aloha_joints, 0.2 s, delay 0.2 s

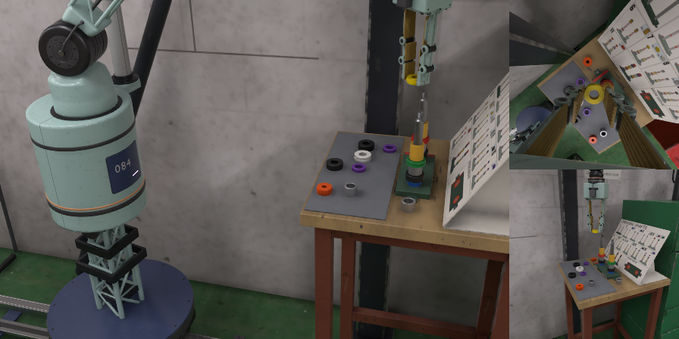R joints -22 40 80 0 59 -36, 849 327 1101, 0 0 -100, 85 -53 0, 42. Torso joints 144. Base. Camera 1267 -1086 1653, -47 73 -49, 86 51 -5
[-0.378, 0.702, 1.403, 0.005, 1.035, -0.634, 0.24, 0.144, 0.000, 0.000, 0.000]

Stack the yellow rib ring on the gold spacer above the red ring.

[-0.333, 0.728, 1.335, -0.001, 1.079, -0.674, 0.21, 0.144, 0.000, 0.000, 0.000]
